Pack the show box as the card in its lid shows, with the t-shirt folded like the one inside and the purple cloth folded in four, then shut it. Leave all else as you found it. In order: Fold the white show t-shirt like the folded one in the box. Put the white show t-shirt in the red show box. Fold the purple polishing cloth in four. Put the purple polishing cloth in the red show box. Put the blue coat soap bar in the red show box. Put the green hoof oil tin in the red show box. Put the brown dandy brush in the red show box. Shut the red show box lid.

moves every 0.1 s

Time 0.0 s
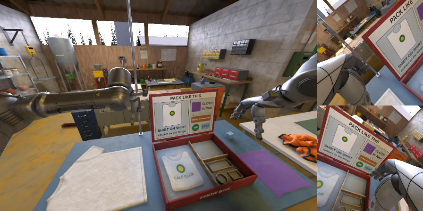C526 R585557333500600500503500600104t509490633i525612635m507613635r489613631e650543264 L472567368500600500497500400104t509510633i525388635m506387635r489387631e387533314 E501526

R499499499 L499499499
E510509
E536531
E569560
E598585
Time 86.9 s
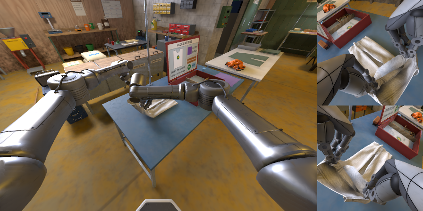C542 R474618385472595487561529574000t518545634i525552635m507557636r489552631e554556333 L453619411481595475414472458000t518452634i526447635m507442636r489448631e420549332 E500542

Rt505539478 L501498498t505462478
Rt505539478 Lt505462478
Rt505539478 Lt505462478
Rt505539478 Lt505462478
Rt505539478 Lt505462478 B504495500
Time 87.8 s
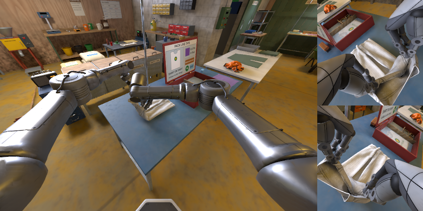C542 R476618385472595487561528574000t518545634i525552635m507557636r489552631e556556334 L454619412481595475414472458000t518452634i526447635m507442636r489448631e423549333 E500542

Rt505539478 Lt505462478 B534459500
Rt505539478 Lt505462478 B529465500
Rt505539478 Lt505462478 B519476500
Rt505539478 Lt505462478 B509489500
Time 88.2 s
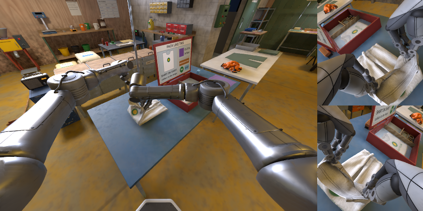C542 R474619384471595486560529574000t518545634i525552635m507557636r489552631e553556332 L453619411481595475414471458000t518452634i526447635m507442636r489448631e419548330 E500542

Rt505539478 Lt505462478
Rt505539478 Lt505462478
Rt505539478 Lt505462478
Rt505539478 Lt505462478
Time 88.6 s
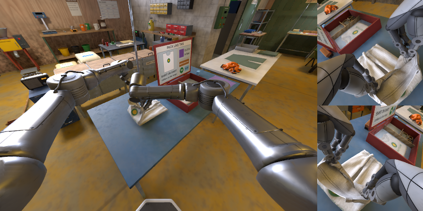C542 R475618385472595487561528574000t518545634i525552635m507557636r489552631e555556334 L454618412481595475414472458000t518452634i526447635m507442636r489448631e421548332 E500542

Rt505539478 Lt505462478
Rt505539478 Lt505462478
Rt505539478 Lt505462478
Rt505539478 Lt505462478
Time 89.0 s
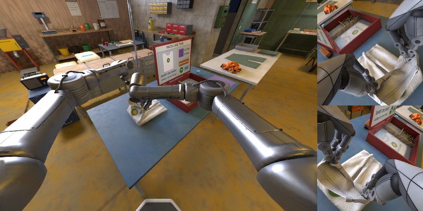C542 R474618384472595486561529574000t518545634i525552635m507557636r489552631e554556333 L453619411481595475414472458000t518452634i526447635m507442636r489448631e420549331 E500542

Rt505539478 Lt505462478
Rt505539478 Lt505462478
Rt505539478 Lt505462478
Rt505539478 Lt505462478
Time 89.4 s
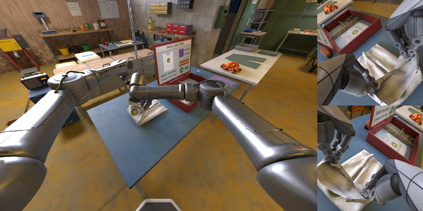C542 R474618385472595487561529574000t518545634i525552635m507557636r489552631e554556333 L453619411481595475414472458000t518452634i526447635m507442636r489448631e421549332 E500542

Rt505539478 Lt505462478
Rt505539478 Lt505462478
Rt505539478 Lt505462478
Rt505539478 Lt505462478
Rt505539478 Lt505462478
Rt505539478 Lt505462478
Rt505539478 Lt505462478
Rt505539478 Lt505462478
Rt505539478 Lt505462478
Rt505539478 Lt505462478
Rt505539478 Lt505462478
Rt505539478 Lt505462478
Rt505539478 Lt505462478
Rt505539478 Lt505462478
Rt505539478 Lt505462478
Rt505539478 Lt505462478
Rt505539478 Lt505462478
Rt505539478 Lt505462478
Rt505539478 Lt505462478
Rt505539478 Lt505462478
Rt505539478 Lt505462478
Rt505539478 Lt505462478
Rt505539478 Lt505462478
Rt505539478 Lt505462478
Rt505539478 Lt505462478
Rt505539478 Lt505462478
R501499498t505539478 Lt505462478
R500499497t505539478 L500499496t505462478 B501499500
R499499497t505539478 L499499495t505462478 B502498500
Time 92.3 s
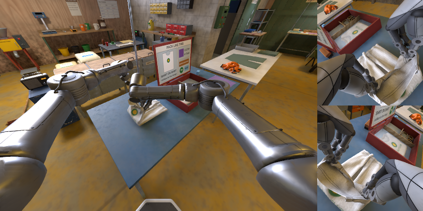C542 R474618384472595487561528574000t518545634i525552635m507557636r489552631e554556333 L453619411481595475414472458000t518452634i526447635m507442636r489448631e420549332 E500542

R498499497t505539478 L498498494t505462478 B503497500
R498499496t505539478 L498498494t505462478 B503496500
R496499494t505539478 L496499493t505462478 B504496500
R496498493t505539478 L495499492t505462478 B505495500
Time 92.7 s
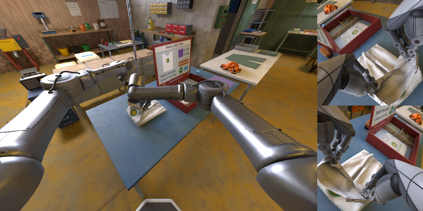C542 R472618383472595487561529574000t518545634i525552635m507557636r489552631e553556333 L451618409481595475414472458000t518452634i526447635m507442636r489448631e416548330 E500542

R495498493t505539478 L495499492t505462478 B506494500
R494499493t505539478 L494499492t505462478 B507493500
R494500492t505539478 L494499491t505462478 B507493500
R493499491t505539478 L493498490t505462478 B508492500
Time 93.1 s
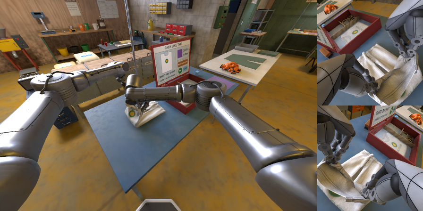C542 R470618380472595487561528574000t518545634i525552635m507557636r489552631e551557332 L448619406481595475414472458000t518452634i526447635m507442636r489448631e410547328 E500542

R492499490t505539478 L492498489t505462478 B508491500
R491498489t505539478 L491498489t505462478 B509490500
R491499489t505539478 L491499489t505462478 B510490499
R491499489t505539478 L491498489t505462478 B511490500
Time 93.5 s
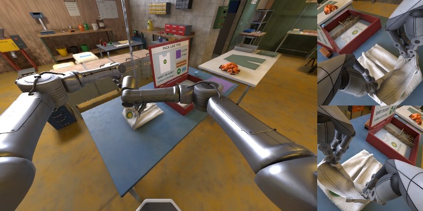C542 R466618377472595487561528574000t518545634i525552635m507557636r489552631e549557333 L445618403481595475414472458000t518452634i526447635m507442636r489448631e404547326 E500542

R491499489t505539478 L490499488t505462478 B511489500
R489499488t505539478 L489499487t505462478 B511489500
R489498487t505539478 L489498487t505462478 B511488500
R489498487t505539478 L489498487t505462478e489496494 B511488500
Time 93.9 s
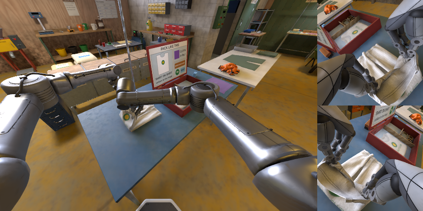C542 R461618371472595487561528574000t518545634i525552635m507557636r489552631e545558332 L440619398481595475414472458000t518452634i526447635m507442636r489448631e396546322 E500542

R489499487t505539478 L489499487t505462478 B512488500
R489499487t505539478 L489498487t505462478 B512488499
R488499487t505539478 L488499486t505462478 B512487500
R488499487t505539478e488498498 L488499486t505462478 B512487500
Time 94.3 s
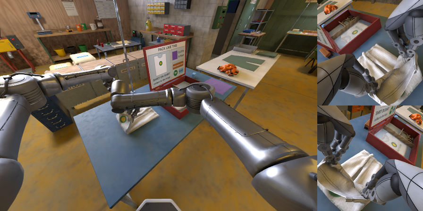C542 R456619366472595487561528574000t518545634i525552635m507557636r489552631e541558331 L435619393481595475414472458000t518452634i526447635m507442636r489448631e389544318 E500542

R488499485t505539478 L488498486t505462478 B513487500
R488499486t505539478 L488499486t505462478 B513487499
R489499487t505539478 L488499487t505462478 B512487500
R489499487t505539478 L488499487t505462478 B512488500
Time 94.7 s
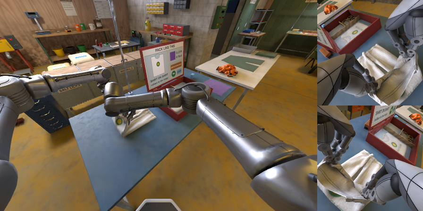C542 R450618361472595487561529574000t518545634i525552635m507557636r489552631e536558330 L429619388481595475414472458000t518452634i526447635m507442636r489448631e383543313 E500542

R489499486t505539478 L489498486t505462478 B512488500
R489499487t505539478 L489498487t505462478 B512488500
R489499488t505539478 L489499488t505462478 B511488500
R490498488t505539478 L490499488t505462478 B511488500
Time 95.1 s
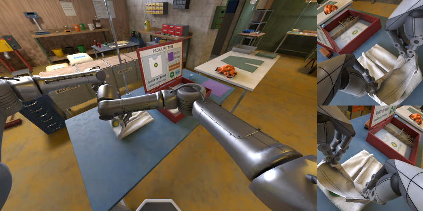C542 R445618356472595487561528574000t518545634i525552635m507557636r489552631e532558329 L424618383481595475414472458000t518452634i526447635m507442636r489448631e377542309 E500542

R490499488t505539478 L490499488t505462478 B511489500
R491499489t505539478 L491499488t505462478 B511489500
R491499489t505539478 L490499490t505462478 B510490500
R491499489t505539478 L492499490t505462478e495496494 B509491500
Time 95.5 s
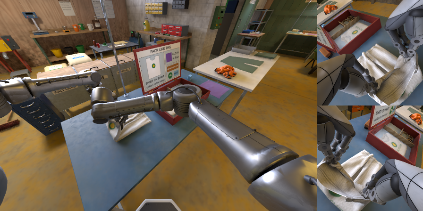C542 R441618352472595486561529574000t518545634i525552635m507557636r489552631e528559327 L420619379481595475414472458000t518452634i526447635m507442636r489448631e373541305 E500542

R492498490t505539478 L492498490t505462478 B508491500
R493498491t505539478 L493498490t505462478 B508491500
R494499491t505539478 L494499491t505462478 B507492500
R495499493t505539478 L494498493t505462478 B507494500
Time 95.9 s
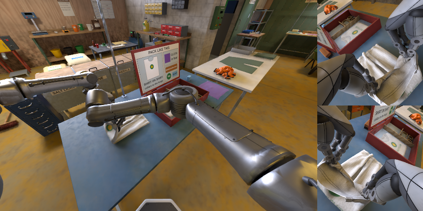C542 R438619349472595487561528574000t518545634i525552635m507557636r489552631e525559326 L416619375481595475414472458000t518452634i526447635m507442636r489448631e371540302 E500542

R494499493t505539478 L494499493t505462478 B506494500
R495499493t505539478 L495499493t505462478 B505495500
R497499494t505539478 L497499494t505462478 B504495500
R498498495t505539478 L498498495t505462478 B504496499
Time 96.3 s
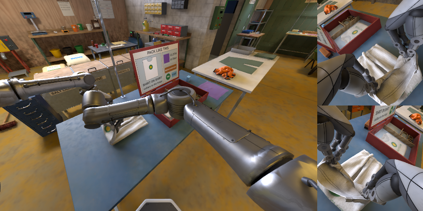C542 R436619347472595487561528574000t518545634i525552635m507557636r489552631e523560326 L414619373481595475414472458000t518452634i526447635m507442636r489448631e369539300 E500542

R498499497t505539478 L499498496t505462478 B503497500
R499499498t505539478 L499499498t505462478 B502498500
Rt505539478 L499499498t505462478
Rt505539478 Lt505462478
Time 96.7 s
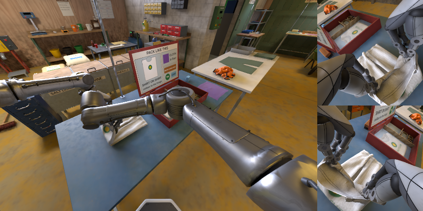C542 R435619346472595487561529574000t518545634i525552635m507557636r489552631e522560325 L414619372481595475414472458000t518452634i526447635m507442636r489448631e369539299 E500542

Rt505539478 Lt505462478
Rt505539478 Lt505462478
Rt505539478 Lt505462478
Rt505539478 Lt505462478
Rt505539478 Lt505462478
Rt505539478 Lt505462478
R501499498t505539478 Lt505462478
Rt505539478 Lt505462478
Rt505539478 Lt505462478
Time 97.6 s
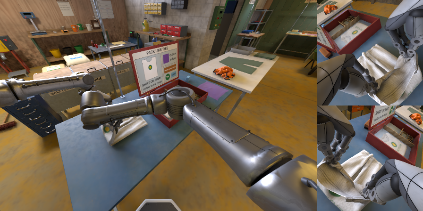C542 R435619346472595487561528574000t518545634i525552635m507557636r489552631e522560325 L414619373481595475414472458000t518452634i526447635m507442636r489448631e369539299 E500542

Rt505539478 Lt505462478
R503494501t505539478e501494501 L503494501t505462478
R507489503499500501500t505539478e506483505 L506488503499500501500t505462478
R511484507498500503500t505539478e512481508 L511484506498500503500t505462478
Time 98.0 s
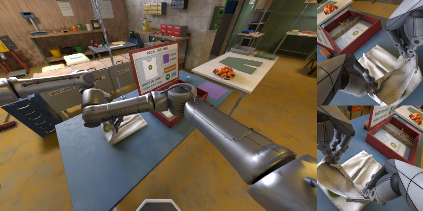C542 R436616347471595486560530574000t518545634i525552635m507557636r489552631e524557326 L415616374480595474414471458000t518452634i526447635m507442636r489448631e370538300 E500542

R514483509498499503500t505539478e517486508 L514484509498500504500t505462478
R517488511498499503500t505539478 L516487511498500504500t505462478
R517495511498500503500t505539478 L517494511498500503500t505462478
R518502512497500503500t505539478 L518501512498500503500t505462478
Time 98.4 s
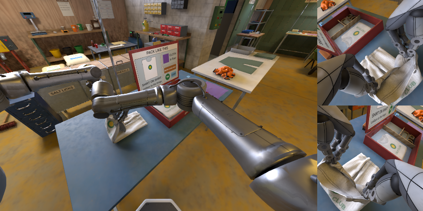C542 R442612352467593483559535573000t518545634i525552635m507557636r489552631e532553330 L421612378476593471416465459000t518452634i526447635m507442636r489448631e375537306 E500542

R519507513497500503500t505539478 L519506513497500504500t505462478
R520509514497500504500t505539478 L520509514497500504500t505462478
R520511513497500504500t505539478 L520510513498500504500t505462478
R519511511498500503500t505539478 L518511511498500503500t505462478
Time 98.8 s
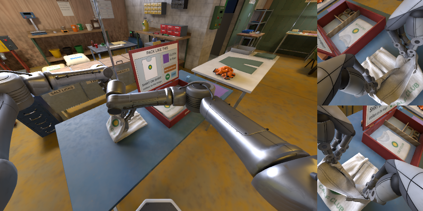C542 R450617358462590479557541572000t518545634i525552635m507557636r489552631e541557331 L428616384471590467418459461000t518452634i526447635m507442636r489448631e384540315 E500542

R517512510498500503500t505539478 L516512510499500503500t505462478
R515514510t505539478 L515514509499500503500t505462478
R515516510498500502500t505539478 L515516509499500502500t505462478
R512515508499500502500t505539478 L513515508499500502500t505462478e523509513
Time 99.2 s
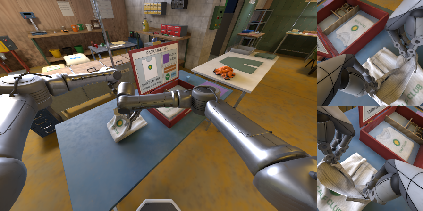C542 R456623362459588476555545571000t518545634i525552635m507557636r489552631e548561332 L434623388468588465419455462000t518452634i526447635m507442636r489448631e393545321 E500542

R510512505499500502500t505539478 L510512505t505462478e518508510
R506506502t505539478 L506505502500500501500t505462478
R503502499t505539478 L502502499t505462478
Rt505539478 Lt505462478
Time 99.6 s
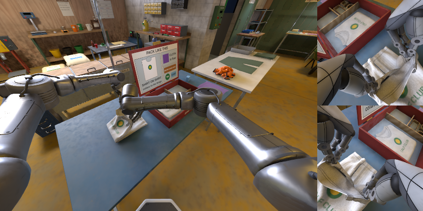C542 R457626363458587476554546570000t518545634i525552635m507557636r489552631e551564332 L436626390467587464420454462000t518452634i526447635m507442637r489448631e397546323 E500542

Rt505539478 Lt505462478
Rt505539478 Lt505462478
Rt505539478 Lt505462478
Rt505539478 Lt505462478
Rt505539478 L501498499t505462478
Rt505539478 Lt505462478
Rt505539478 Lt505462478
Rt505539478 Lt505462478
Rt505539478 Lt505462478
R502500500t505539478 L501500500t505462478
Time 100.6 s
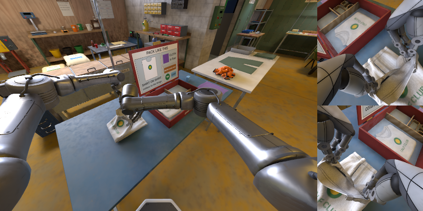C542 R457626363458587476554546570000t518545634i525552635m507557636r489552631e551564332 L436626390467587464420454462000t518452634i526447635m507442637r489448631e397546323 E500542

R504504502499500501500t505539478 L504504501499500501500t505462478
R508509504t505539478 L507508503t505462478
R511513506499499502500t505539478 L510513506499499502500t505462478
R513515508499499502500t505539478 L512516507499499502500t505462478
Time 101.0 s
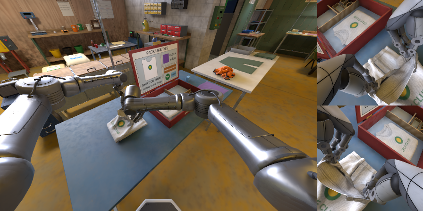C542 R460629365457587474553547570000t518545634i525552635m507557636r489552631e553566331 L438629392466586463421452462000t518452634i526447635m507442637r489448631e402549325 E500542

R513517508498499502500t505539478e509508498 L512517506499499502500t505462478
R512517507499499502500t505539478 L511517506499499502500t505462478
R511518506499499503500t505539478 L510517505499499503500t505462478
R511519506498500503500t505539478 L510518505498499503500t505462478
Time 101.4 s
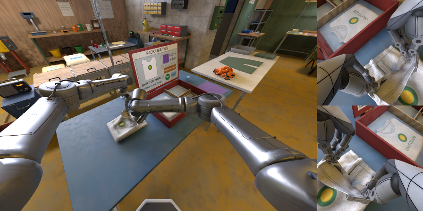C542 R464637368455584471551551570000t518545634i525552635m507557636r489552631e557570330 L442637395464584460423449462000t518452634i526447635m507442637r489448631e412555329 E500542

R511518507498500502500t505539478 L510518505t505462478
R510517506499499502500t505539478i494479489 L509517505499500502500t505462478
R508514504499499502500t505539478 L507514503499500502500t505462478
R505510502t505539478 L505509500499500502500t505462478
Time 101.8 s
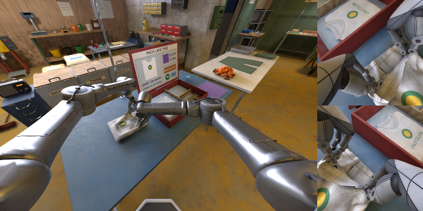C542 R467644371453582469548554569000t518546634i525552635m507557636r489552631e559575329 L445644397462582458424446463000t518452634i526447635m507442637r489448631e424562331 E500542

Rt505539478 L502503498t505462478
R501500499t505539478 L501500498t505462478
Rt505539478 Lt505462478
Rt505539478 L501498497t505462478
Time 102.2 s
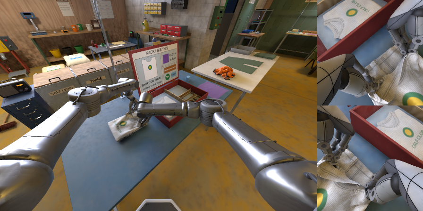C542 R468646371452582469548554569000t518546634i525552635m507557636r489552631e560576329 L446646398461582457425445463000t518452634i526447635m507442637r489448631e428563331 E500542

Rt505539478 Lt505462478
Rt505539478 Lt505462478
Rt505539478 Lt505462478
Rt505539478 Lt505462478
Rt505539478 L500498496t505462478
Rt505539478 Lt505462478
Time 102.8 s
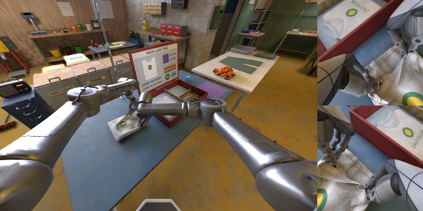C542 R468646371452582469548554569000t518546634i525552635m507557636r489552631e560576329 L446646397461582457425445463000t518452634i526447635m507442637r489448631e426563331 E500542

Rt505539478 L500498496t505462478
Rt505539478 Lt505462478
Rt505539478 Lt505462478
Rt505539478 Lt505462478
Rt505539478 Lt505462478
Rt505539478 Lt505462478
Rt505539478 Lt505462478
Rt504532484i495484492m499489494r499502500 Lt504469484i494517492m498511494r500498500
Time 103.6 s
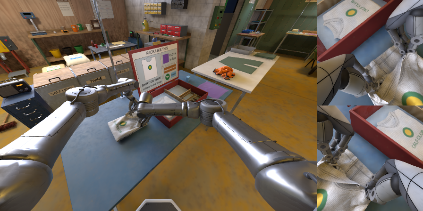C542 R468646371452582469548554569000t518546634i525552635m507557636r489552631e560576329 L445646397461582457425445463000t518452634i526447635m507442637r489448631e426563331 E500542

Rt501511494i499499498m499500497r499508500 Lt500490494i498501499m499501497r500491500
Rt498491499i501515502m499510499r500514501 Lt498511499i500489500m500491498r500485500
Rt498485500i500514500m500512499r500517501 Lt497518500i499486499m501488499r500488500
Rt497483501i501512500m500512500r500509499 Lt497520501i499490499m500488500r500490500
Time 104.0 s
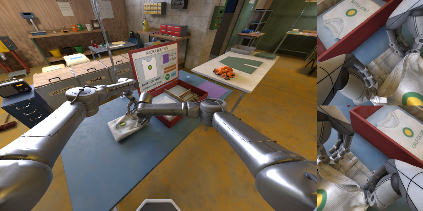C542 R468646371452582469548554569008t517540633i526563636m506565635r489565632e560576329 L445646397461582457425445463007t517459633i526438635m507435635r489435631e426563331 E500542

Rt498491501i499507499m500505500r500505499 Lt498510501i499493500m500495501
Rt500498500m500501500 Lt500502500
Rt500501500 Lt500499500m500501500
Lt500499500m500501500
hold
R502497500501500499500 L502497499502500499500
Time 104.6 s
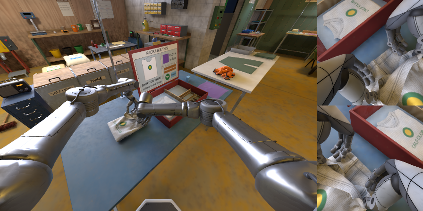C542 R468646371452582469548554569022t515532634i525570635m507570635r488570631e560576329 L445646397461582457425445463022t515469634i525431635m507430635r489430631e426563331 E500542

R504495502503500497500 L505495501503500497500
R505493503505500495500 L506493501505500495500
R505492503506500493500 L505491501506500493500
R504492502507500492500 L503490500507499492500e479494497
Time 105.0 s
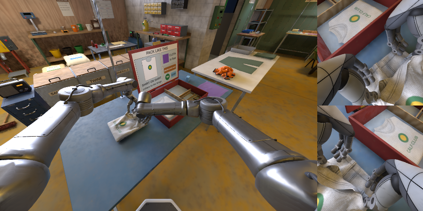C542 R470644373458587474552547572022t515532634i525570635m507570635r488570631e559573329 L447644399467587463421453460022t515469634i525431635m507430635r489430631e419561330 E500542

R503492501507500492500e490489503 L502490500507499492500e480494496
R502490500507500492500 L501490499507500492500e479495494
R501489499506500492500 L501489498507500492500
R500488499506500492500 L501488498507500492500
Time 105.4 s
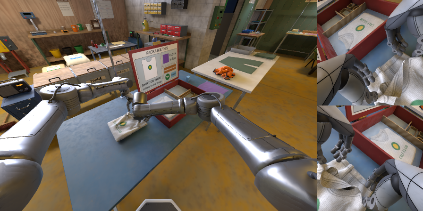C542 R471641374468593482556533576022t515532634i525570635m507570635r489570631e555569331 L449641399477593471417466456022t515469634i525431635m507430635r489430631e408557327 E500542

R500487499507500492500 L500486498507500492500
R500486498507500492500 L499486498506500492500
R500487497507500492500 L499487498506500491500
R499488497507500492500 L499488497507500491500
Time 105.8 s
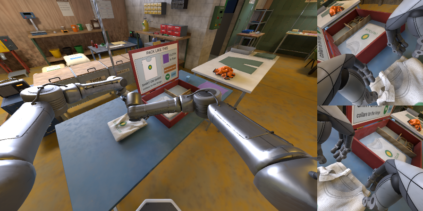C542 R471636374479598492559519578022t515532634i525570635m507570635r489570631e551564332 L449635400488597481414480453022t515469634i525431635m507430635r489430631e398556323 E500542

R497490496507500492500 L498489496507500492500
R494490494506501492500 L495490494507501492500
R491491492506501492500 L492492492506501492500
R491493491506501494500 L491493491505501493500
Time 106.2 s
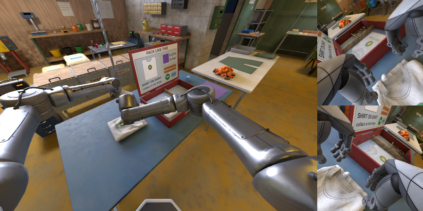C542 R469632373491600501562505579022t515532634i525570635m507570635r489570631e543562331 L447632398500600491412495453022t515469634i525431635m507430635r489430631e388556317 E500542

R492495492505500495500 L493494493504501495500
R496497495 L496496495503500497500
R499498498501500499500
hold
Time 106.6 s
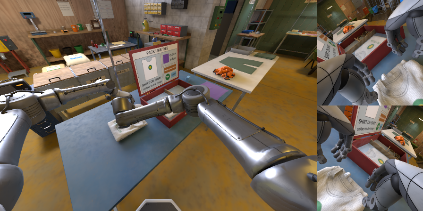C542 R467631371495600506562498579022t515532634i525570635m507570635r489570631e539561331 L445630397505600495412502453022t515469634i525431635m507430635r489430631e384557313 E500542

hold
hold
hold
L501499499
L501500500
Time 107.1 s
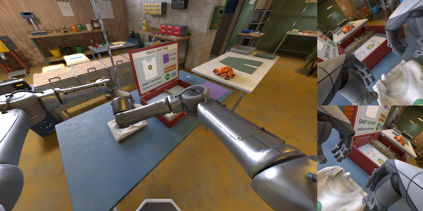C542 R467631371496600506562498579022t515532634i525570635m507570635r489570631e539561330 L445631397505600495412502453022t515469634i525431635m507430635r489430631e384557313 E500542

hold
hold
hold
R503503500499500500500t499496500i500504500m500503500r500504500e499499500 L503502500500501501500t500503500i500497500m500497500r500497500
R505507502498500501500t499493500i500507500m500507500r500507500 L506506501499502502500t499506500i500493500m500494500r500493500
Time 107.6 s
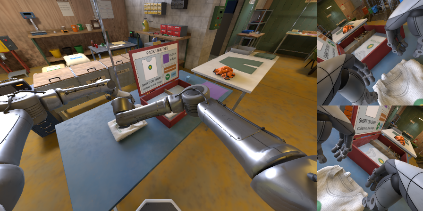C542 R467632371495600505562499579026t515530634i525572635m507572635r488572631e539561331 L445632398504600495411501454025t515470634i525429635m507429635r489428631e385557314 E500542

R506510504497500502500t499492500i500508500m500508500r500508500 L508511503499502503500t499508500i500491500m500492500r500491500
R507513504497500502500 L509513504499502504500m500494500r500494500
R507514504497500502500 L509513503499502504500
R507514504497500502500 L510513503500502504500e520505513
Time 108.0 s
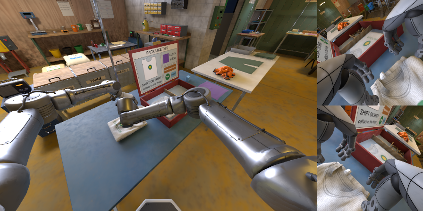C542 R470637373493600500562504579039t514523634i525579635m507579635r488579631e541564330 L448637399499600492410496457039t514477634i525421635m507422635r489421631e390560317 E500542

R507513505496500502500 L510513503500502504500
R507514505496500502500 L509513503499502504500
R506511503 L507511502499502504500
R504508502499500501500 L506509501500502503500
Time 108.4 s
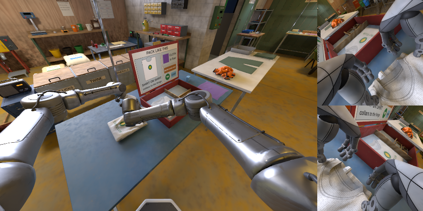C542 R472643375491599496561509578039t514523634i525579635m507579635r488579631e543567330 L451643401493599491409490460040t514477634i525421635m507421635r489421631e397562321 E500542

R503510500499500502500 L503510500500501502500
R502514499498500502500 L502514499499500502500
R501515499 L501514499
R500513500 L502513499
